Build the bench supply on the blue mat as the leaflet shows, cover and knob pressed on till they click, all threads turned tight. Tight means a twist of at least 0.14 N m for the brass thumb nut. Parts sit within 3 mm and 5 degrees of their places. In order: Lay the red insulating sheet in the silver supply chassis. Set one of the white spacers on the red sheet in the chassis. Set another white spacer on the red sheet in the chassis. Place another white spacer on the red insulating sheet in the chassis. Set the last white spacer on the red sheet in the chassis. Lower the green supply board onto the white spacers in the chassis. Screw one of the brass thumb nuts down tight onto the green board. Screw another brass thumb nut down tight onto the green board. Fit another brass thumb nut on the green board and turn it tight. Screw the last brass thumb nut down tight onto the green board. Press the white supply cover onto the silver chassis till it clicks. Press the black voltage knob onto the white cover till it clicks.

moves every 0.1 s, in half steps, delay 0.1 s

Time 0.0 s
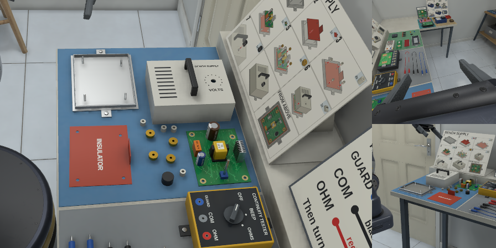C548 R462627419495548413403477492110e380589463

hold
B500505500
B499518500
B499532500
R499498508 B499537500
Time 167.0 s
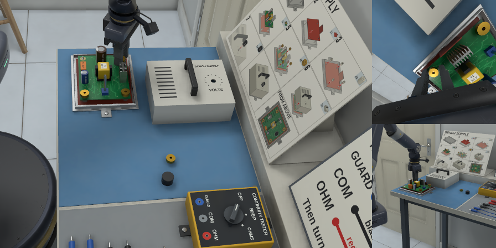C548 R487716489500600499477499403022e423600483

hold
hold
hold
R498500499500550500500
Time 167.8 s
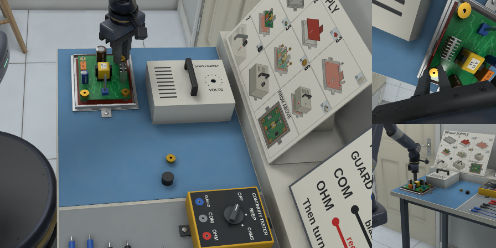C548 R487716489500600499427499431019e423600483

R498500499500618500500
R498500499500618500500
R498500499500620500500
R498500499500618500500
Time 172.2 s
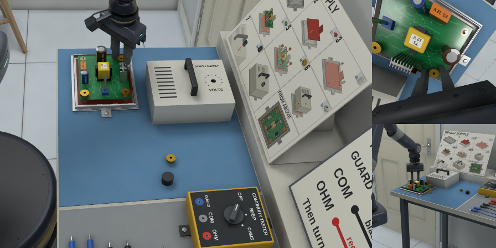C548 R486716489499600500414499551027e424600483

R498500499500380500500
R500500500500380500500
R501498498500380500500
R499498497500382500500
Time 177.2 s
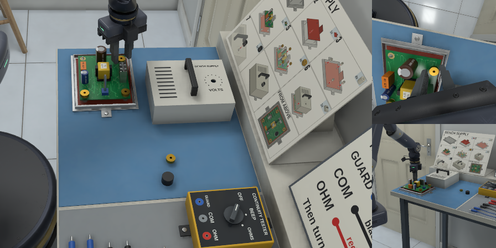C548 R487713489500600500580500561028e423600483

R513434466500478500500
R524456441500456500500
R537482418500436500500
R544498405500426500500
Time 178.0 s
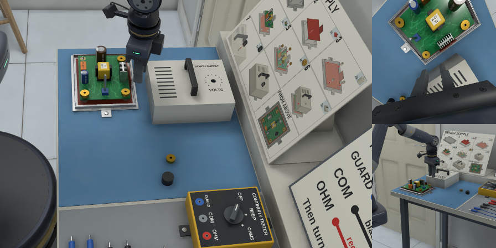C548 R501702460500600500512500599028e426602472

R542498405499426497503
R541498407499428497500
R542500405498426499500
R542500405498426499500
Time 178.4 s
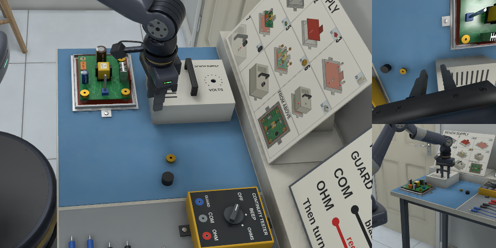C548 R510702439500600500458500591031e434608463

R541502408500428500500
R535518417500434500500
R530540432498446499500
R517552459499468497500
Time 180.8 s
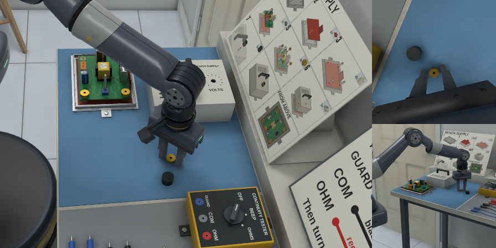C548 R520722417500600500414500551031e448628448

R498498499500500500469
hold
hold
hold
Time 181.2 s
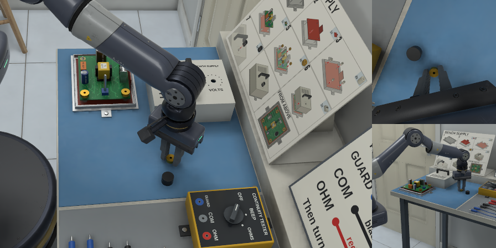C548 R520721417500600500414500551019e448628448

hold
hold
R493478506500496500500
R485456516500488500500
R470442534500472500500
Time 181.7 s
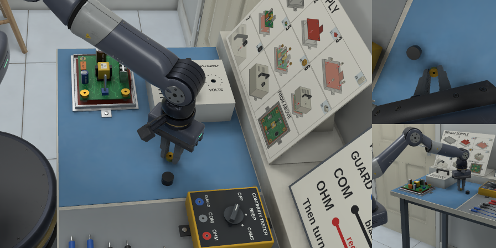C548 R519719418500600500413500549019e448627449

R456442548500458500500
R449436558500450500500
R447436561500448500500
R443440566500446500500
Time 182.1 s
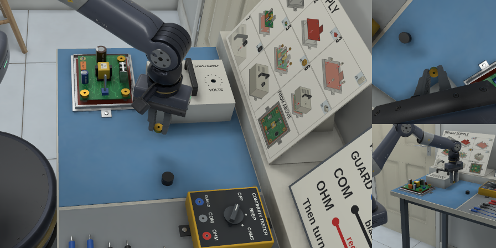C548 R511706429500600500402500519019e439615455

R438448569499444502500
R434460574499444502500
R433474575502446501500
R432486579502446501500
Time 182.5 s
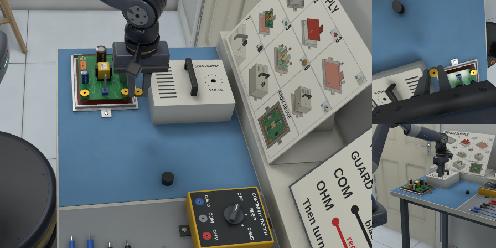C548 R497696444500600499402500478019e425602464

R432494579500446500500
R432498579500446500500
R429500580502446501500
R430500578502446501500
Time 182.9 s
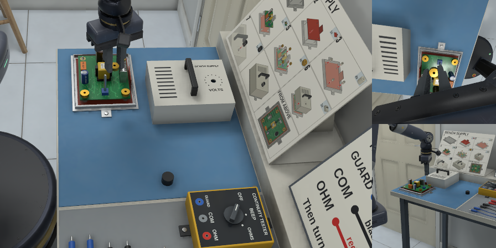C548 R483695461500600499419500441019e411595472

R433504577500446500500
R433516577500444500500
R437532571501444503500
R445552563501442503500
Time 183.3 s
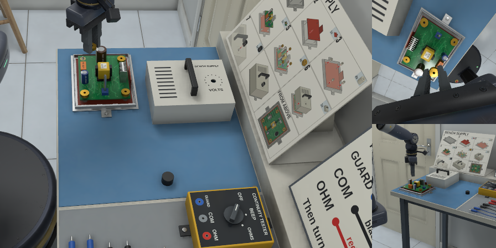C548 R468697478501600499450500413019e399591478

R455566552502444501500
R468564539501454498500
R480552525501468498500
R489528511502482501500
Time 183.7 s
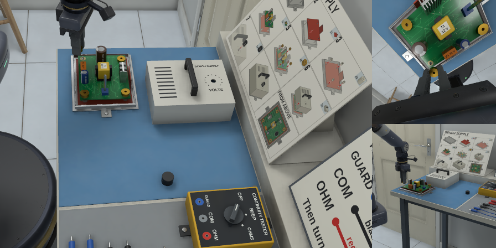C548 R460710488500600499486499401019e399591481

R495508502
R498500499500500500500
hold
hold
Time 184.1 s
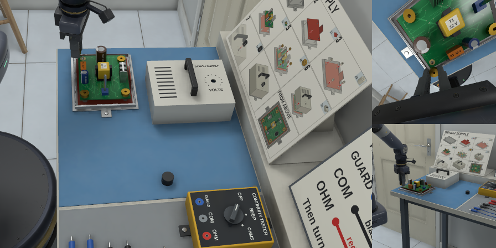C548 R459713489500600500491500400019e402591481

hold
hold
R501500498
R501500496
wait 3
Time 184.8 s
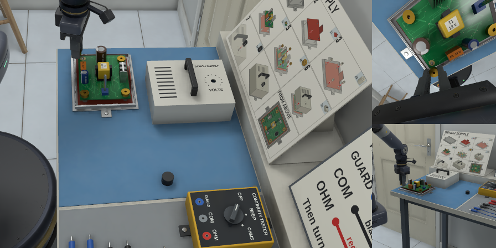C548 R459713489500600500491500400019e402592481

R501500498
R504502500
R509502499
R509502499
R507504498
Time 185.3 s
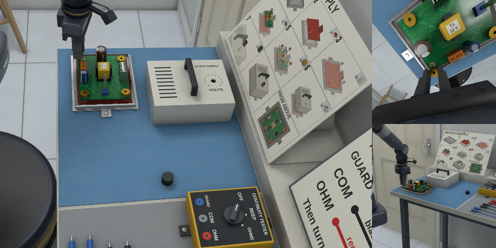C548 R461714489500600500491500400019e404592481

R507504498
R506506500
R504506500
R498500499
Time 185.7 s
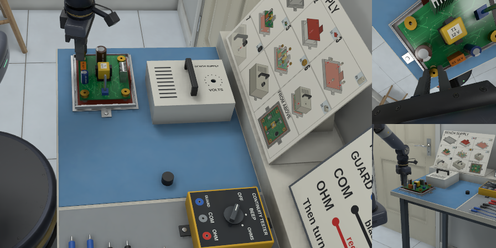C548 R462714489500600500491500400019e405592482

R500500500
hold
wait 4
R501500498
R503500499
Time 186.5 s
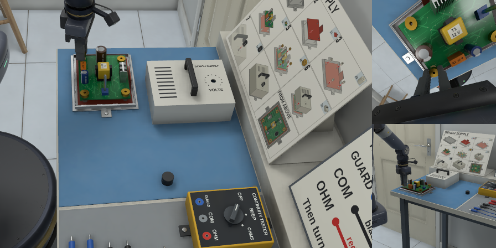C548 R462714489500600500491500400019e405592482

R503502499
R501506498
hold
hold
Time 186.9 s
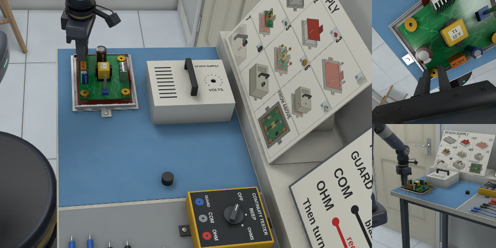C548 R462715489500600500491500400019e406593482

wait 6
R498498499500550500500
R498498499500600500500
R498498499500616500500
R498498499500620500500
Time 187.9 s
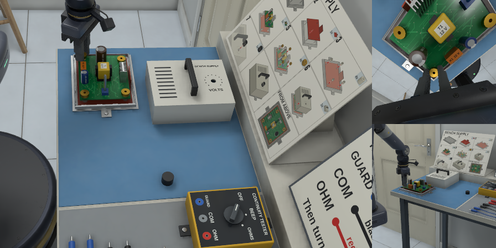C548 R462715489500600500457500410019e406593482

R498498499502620501500
R498498499502618501500
R498498499500620500500
R498498499500620500500
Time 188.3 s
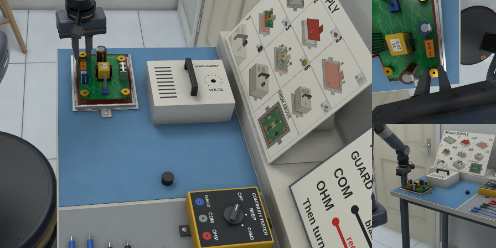C548 R462715489500600500402500478019e406593482

R498498499502620501500
R498498499502618501500
R498498499502620501500
R498498499500620500500
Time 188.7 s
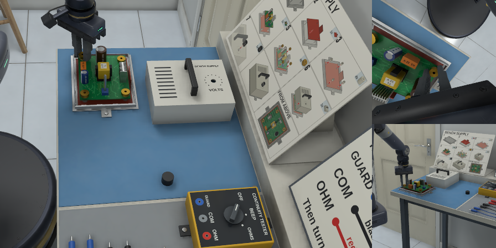C548 R462715489500600500422500563019e406593482

R498498499502620501500
R498498499502620501500
R498498499502618501500
R498498499502620501500
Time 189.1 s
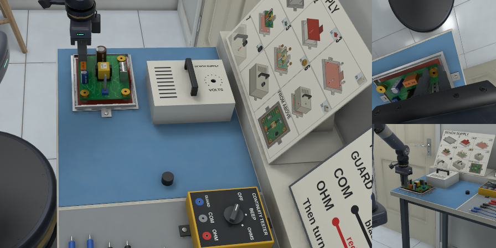C548 R462715489501600500500500600019e406593482

R498498499502620501500
R498498499502620501500
R498498499502620501500
R498498499500620500500
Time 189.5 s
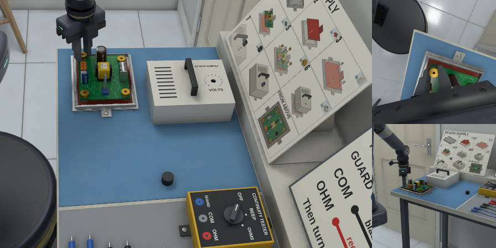C548 R462715489500600500578500562019e406593482

R498498499500622500500
R498498499502620501500
R498498499502618501500
R498498499500618500500
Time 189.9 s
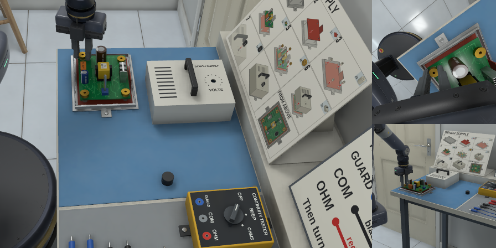C548 R462715489500600500597500477019e406593482

R498498499500622500500
R498498499500614500510
R498498499500570500508
hold
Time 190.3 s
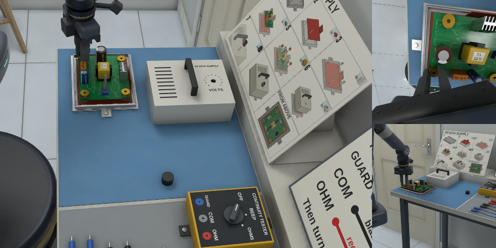C548 R462715489500600500545500411019e406593482

hold
R500500500500492500500
R500500500500450500500
R498498499500404500500
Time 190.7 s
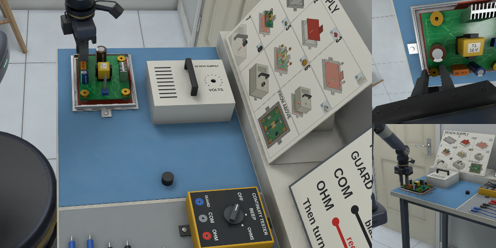C548 R462715489500600500537500407027e406593482

R499498497500384500500
R501500498501382498500
R500500500501380498500
R498498499500382500500
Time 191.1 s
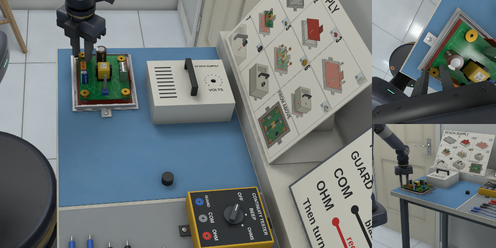C548 R462715489500600500592500461027e406593482

R498498499498380499500
R501500498498378499500
R498500499500380500500
R498500499500382500500
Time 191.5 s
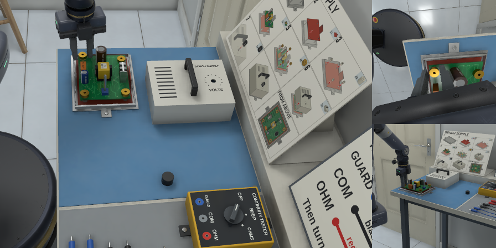C548 R462715489501600499588500548027e406593482

R498498499500380500500
R501498498500380500500
R501500498500378500500
R498500499498380499500
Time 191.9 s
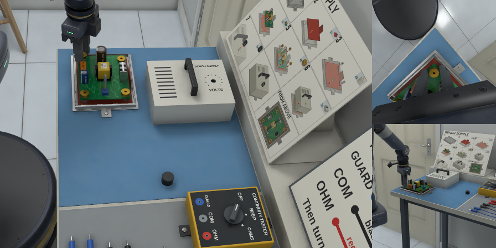C548 R462715489501600500518500598027e406593482

R498500499498382499500
R498498499500382500500
R501498498500382500500
R501500498500380500500
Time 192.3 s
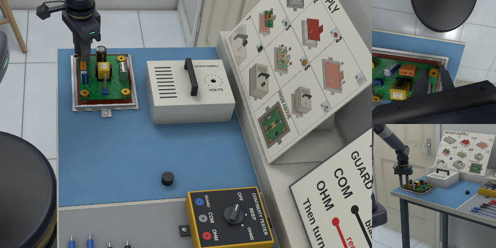C548 R462715489500600500434500575027e406593482

R498500499498380499500
R498500499498380499500
R498498499500380500500
R500498500500380500500
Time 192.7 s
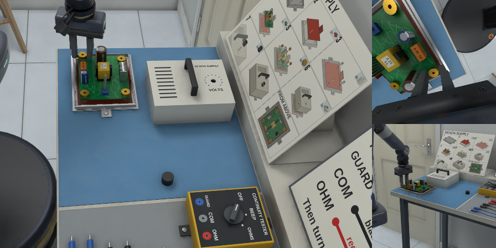C548 R462715489500600500400500495027e406593482

R500500500500382500500
R501500498500382500500
R499500497500380500500
R498500499501390498474
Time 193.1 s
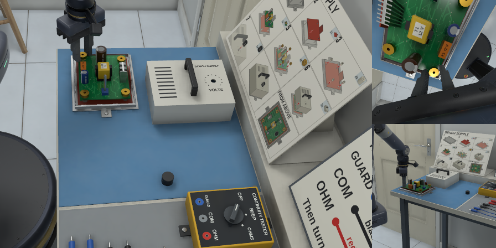C548 R462715489500600500442500419027e406593482

R498498499501428498500
R498498499500474500500
hold
hold
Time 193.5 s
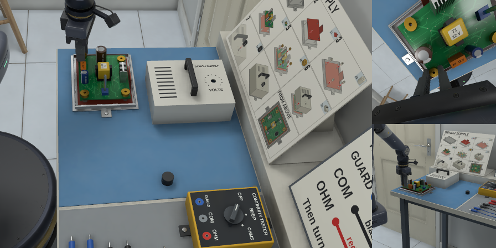C548 R462715489500600500491500400020e406593482

hold
hold
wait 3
R498498499500550500500
R498498499500600500500
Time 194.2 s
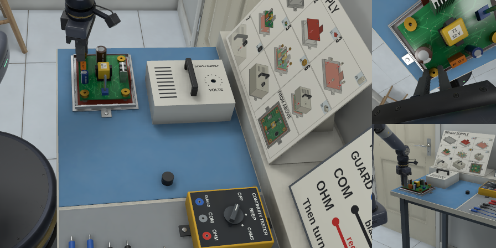C548 R462715489500600500486500401019e406593482

R498498499500618500500
R498498499500618500500
R498498499502618501500
R498498499502620501500
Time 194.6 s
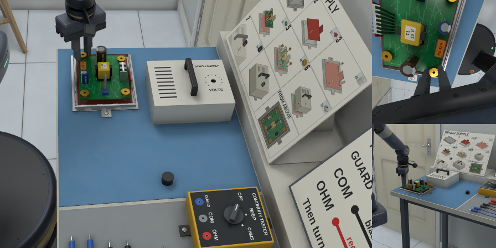C548 R462715489500600500415500447019e406593482

R498498499500620500500
R496498499500620500500
R496498499502622501500
R496498499502620501500
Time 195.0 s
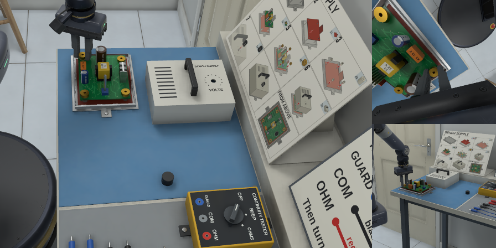C548 R462715489501600500406501533019e406593482

R496498499502618501500
R496498499502620501500
R496498499501618503500
R494498498501618503500
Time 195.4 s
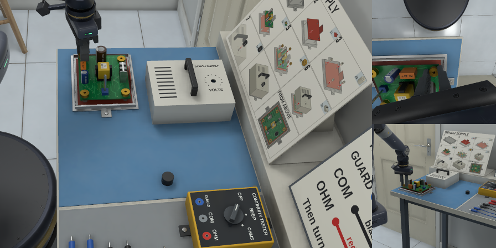C548 R463715489501600500468500595019e406593482

R494498500502618501500
R496498500502620501500
R496498500502620501500
R496498500502618501500
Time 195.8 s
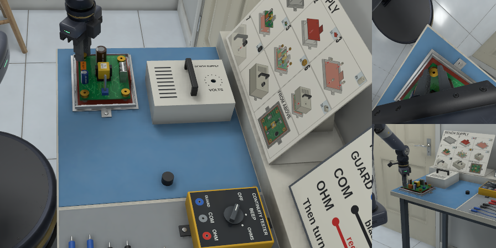C548 R463715489501600499553500584019e406593482

R496498500502620501500
R495498502502620501500
R495498502502620501500
R497498503503620499500
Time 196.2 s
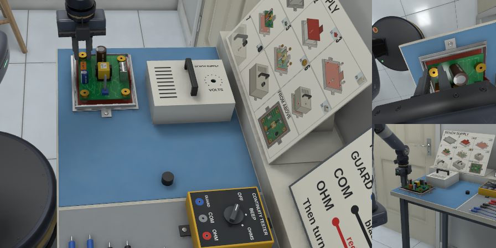C548 R462715489500600499599500510019e406593482

R497498501503618499500
R497498501503618499500
R497498501503620499500
R497498501502612501510
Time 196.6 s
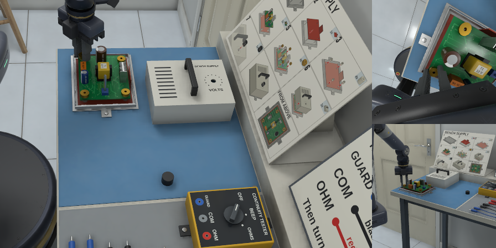C548 R462715489500600499571499429019e406593482

R497498501502572501508
hold
hold
R500500500500492500500
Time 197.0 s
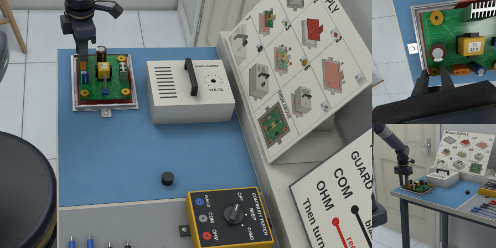C548 R462715489500600500535500406027e406593482

R500500500500450500500
R501500498500406500500
R499500497500384500500
R498498499500382500500
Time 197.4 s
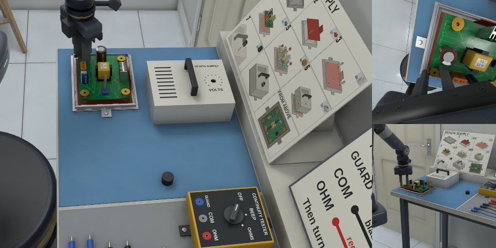C548 R462715489500600500581500441027e406593482

R500498500501382498500
R500500500501380498500
R499500497500380500500
R498498499498378499500
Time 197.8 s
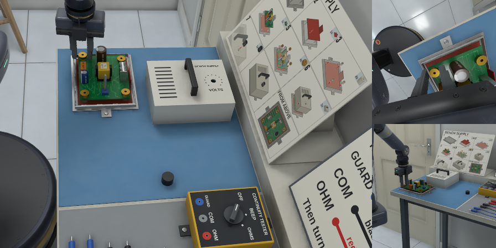C548 R462715489500600500599500516027e406593482

R500498500498380499500
R498500499500380500500
R499500497500382500500
R499500497500380500500
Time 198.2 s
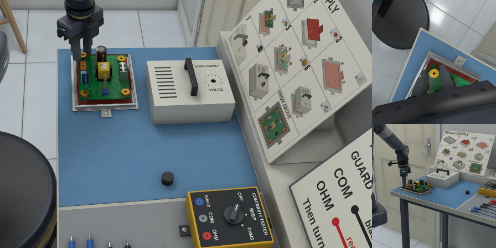C548 R462715489501600500550500587027e406593482

R500498500500380500500
R500498500500382500500
R498500499498380499500
R498500499498382499500
